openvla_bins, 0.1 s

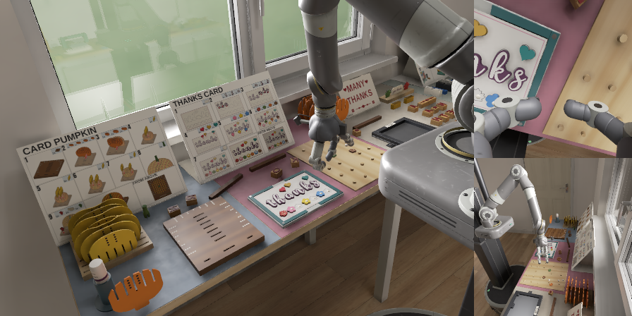R 283 15 1170, 14 83 54, 60 -50 62, 25, tips 0 -25 158, 30 122 159, 0 23 160, -30 125 157. Base. Camera 701, -10 -86 -51

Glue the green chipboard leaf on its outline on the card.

132 123 136 132 159 146 42 128 128 128 128 128 128 128 128 128 128 128 128 128 128 128
